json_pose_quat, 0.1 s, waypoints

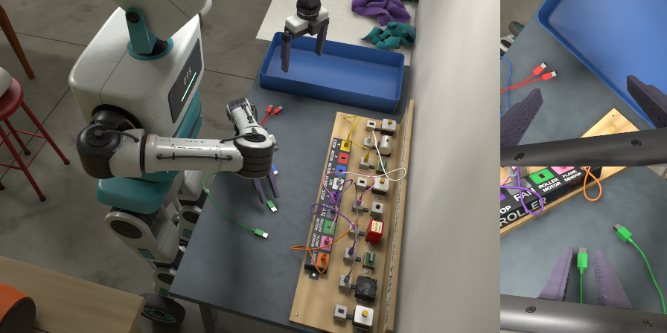R 364 -27 41, 48 -52 -70, -74 -67 0, 31. L 359 418 178, 0 0 -100, 64 77 0, 128. Base. Camera 485 -726 1124, -15 58 -80, 97 26 1
{"right": {"position": [0.364, -0.027, 0.041], "rotation": [0.154, 0.844, -0.374, 0.354], "gripper": 0.031}, "left": {"position": [0.359, 0.418, 0.178], "rotation": [0.001, -0.340, -0.940, -0.001], "gripper": 0.128}, "base": [0.000, 0.000, 0.000]}

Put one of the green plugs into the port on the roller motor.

{"right": {"position": [0.364, -0.030, 0.030], "rotation": [0.144, 0.856, -0.346, 0.357]}, "left": {"position": [0.359, 0.419, 0.178], "rotation": [-0.001, -0.340, -0.940, -0.001]}}
